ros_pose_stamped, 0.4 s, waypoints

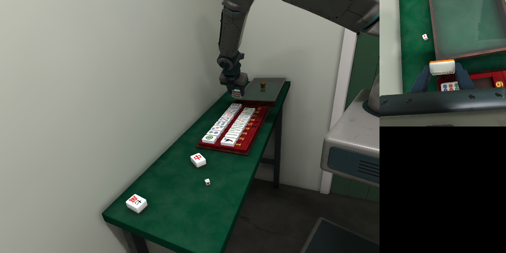R 631 -133 76, 23 -53 -82, -97 -23 -13, 45. Camera 53 693 421, 68 -59 -44, -70 -70 -14
pose: {position: {x: 0.6315, y: -0.1326, z: 0.0761}, orientation: {x: 0.736, y: -0.606, z: 0.271, w: 0.136}}
gripper: {position: 0.0449}

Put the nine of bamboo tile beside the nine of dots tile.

pose: {position: {x: 0.6547, y: -0.1402, z: 0.0776}, orientation: {x: 0.635, y: -0.749, z: 0.164, w: -0.098}}
gripper: {position: 0.0350}
